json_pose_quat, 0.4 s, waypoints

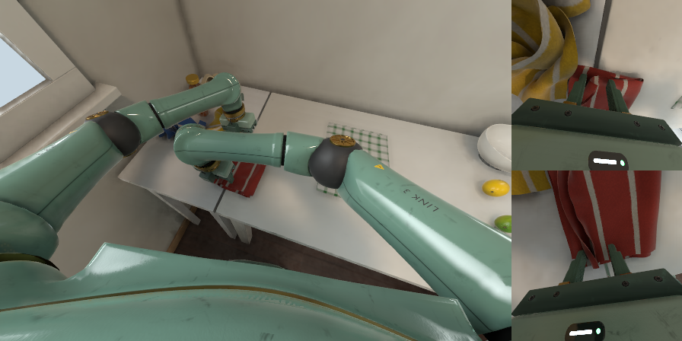R 410 150 24, 14 -13 -98, -24 -97 9, 42. L 567 105 22, -7 -21 -97, -22 -95 22, 37. Base. Head 8 60. Camera 165 9 523, 50 7 -87, 14 -99 0
{"right": {"position": [0.410, 0.150, 0.024], "rotation": [0.056, 0.988, -0.117, 0.078], "gripper": 0.042}, "left": {"position": [0.567, 0.105, 0.022], "rotation": [0.110, 0.987, -0.116, -0.024], "gripper": 0.037}, "base": [0.000, 0.000, 0.000], "head": [0.140, 1.046]}

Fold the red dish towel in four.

{"right": {"position": [0.412, 0.157, 0.026], "rotation": [0.012, 0.990, -0.116, 0.077], "gripper": 0.044}, "left": {"position": [0.569, 0.110, 0.024], "rotation": [0.018, 0.993, -0.119, -0.017], "gripper": 0.038}}
